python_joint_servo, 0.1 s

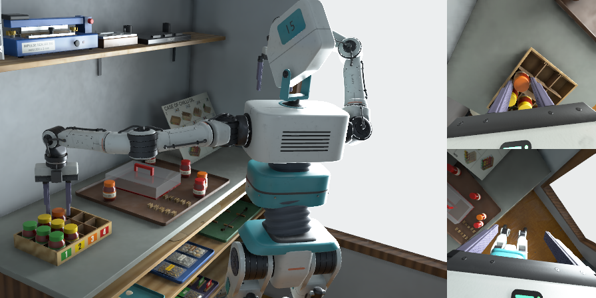R joints 148 8 -122 66 -32 100 -134, 436 -63 1278, 0 0 -100, 0 -100 0, 128. L joints 89 119 -96 64 93 -84 -51, 74 779 925, 0 1 -100, 6 -100 -1, 50. Torso joints 390. Base. Camera -1414 636 1679, 91 -25 -33, -23 -97 8
right.servo_j([2.574, 0.139, -2.132, 1.156, -0.552, 1.737, -2.336])
right.gripper.move(0.128)
left.servo_j([1.553, 2.073, -1.679, 1.123, 1.630, -1.458, -0.895])
left.gripper.move(0.050)
torso.move(0.390)
base.move(0.000, 0.000, 0.000)

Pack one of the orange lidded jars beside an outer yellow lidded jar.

left.servo_j([1.554, 2.073, -1.680, 1.123, 1.631, -1.458, -0.895])
left.gripper.move(0.062)
